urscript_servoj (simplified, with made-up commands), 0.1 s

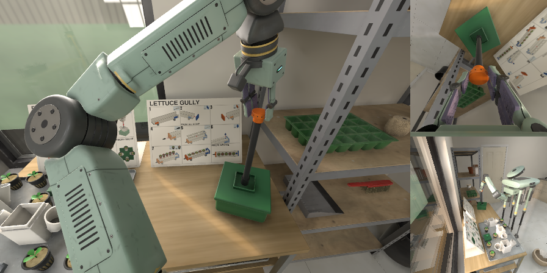R joints -24 115 50 101 63 102 152, 556 -276 1170, 14 -31 -94, 90 43 -1, 38. Torso joints 618. Base. Head -18 36. Camera 239 -27 1363, 77 -25 -59, -31 -95 0
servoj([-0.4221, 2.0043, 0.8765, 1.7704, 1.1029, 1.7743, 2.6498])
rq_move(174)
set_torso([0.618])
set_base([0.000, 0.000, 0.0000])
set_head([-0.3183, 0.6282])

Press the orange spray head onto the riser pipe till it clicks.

servoj([-0.4255, 1.9958, 0.8805, 1.7850, 1.1084, 1.7667, 2.6456])
rq_move(192)
